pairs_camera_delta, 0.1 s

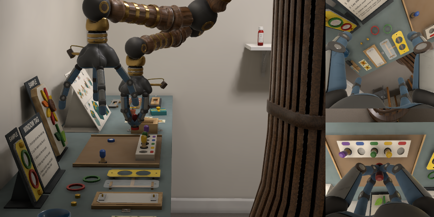R -107 48 1964, -2 98 19, -73 12 -68, 8, tips 0 -14 178, 13 0 178, 0 14 179, -15 0 179. L -192 -18 1531, 0 98 20, -20 -19 96, 195, tips 0 110 179, 110 0 179, 0 -110 179, -110 0 179. Base. Camera 1365, 0 -98 -20

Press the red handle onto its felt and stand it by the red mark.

R: position x=+18 y=+13 z=-50 rotation rx=-0.1 ry=+0.0 rz=-0.1 grip=-8 thumb thumb_x=+0 thumb_y=+11 thumb_z=-6 index index_x=-17 index_y=+0 index_z=-10 middle middle_x=+0 middle_y=-17 middle_z=-10 ring ring_x=+17 ring_y=+1 ring_z=-10 | L: position x=+0 y=+0 z=+0 | base forward=+0 left=+0 turn_left=+0.0
